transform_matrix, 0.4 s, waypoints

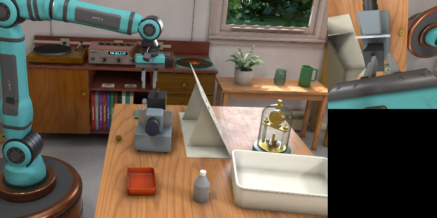R 595 114 230, 0 -1 -100, -90 -44 0, 30. Camera 1094 -1246 725, -28 88 -38, 95 32 5
matrix: 0.436 -0.900 0.001 0.595 -0.900 -0.436 -0.008 0.114 0.007 0.003 -1.000 0.230; gripper: 0.030

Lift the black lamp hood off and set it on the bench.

matrix: 0.275 -0.961 0.005 0.624 -0.961 -0.275 -0.002 0.137 0.003 -0.005 -1.000 0.226
